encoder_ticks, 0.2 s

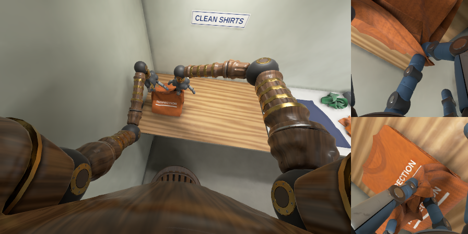R joints 14 83 -113 80 60 -62 -83, 819 18 1021, 41 -4 -91, -87 29 -40, 4, tips 0 9 174, 115 0 177, 0 32 176, -116 0 177. L joints 11 28 -11 87 12 -91 -16, 835 249 1022, 40 -11 -91, -86 28 -41, 0, tips 0 38 178, 115 0 177, 1 22 166, -116 0 177. Torso joints 543. Base. Head 5 60. Camera 106 7 1770, 49 4 -87, 9 -100 0
2202,2991,767,2954,2730,1343,1108,4,0,9,174,115,0,177,0,32,176,-116,0,177,2175,2369,1924,3041,2181,1013,1869,0,0,38,178,115,0,177,1,22,166,-116,0,177,543,0,0,2048,2104,2731

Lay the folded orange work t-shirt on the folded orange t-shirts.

2193,2981,771,2919,2748,1349,1078,0,0,24,163,116,0,177,0,7,162,-116,0,177,2171,2384,1923,3008,2178,1020,1870,0,0,17,168,116,0,177,0,34,155,-115,0,178,543,0,0,2048,2104,2731
